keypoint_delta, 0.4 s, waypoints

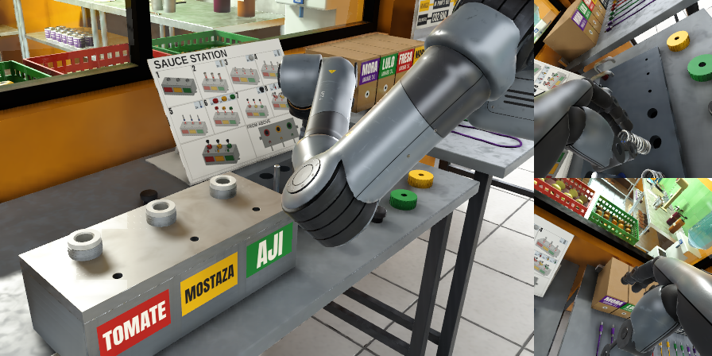R 348 77 1352, 0 100 -1, -49 1 87, 96, tips 17 -13 122, 29 106 123, 6 107 125, -18 107 121. L 114 431 1013, 0 100 1, -33 0 -94, 14, tips 17 -30 124, 25 -61 124, 6 -62 125, -13 -40 59. Base. Camera 543, 1 43 90, 100 -3 0

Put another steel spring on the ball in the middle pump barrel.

R499500500r500500500 L433443455508500511493500486t501489497i500505499m500508497r500499498 B500500500
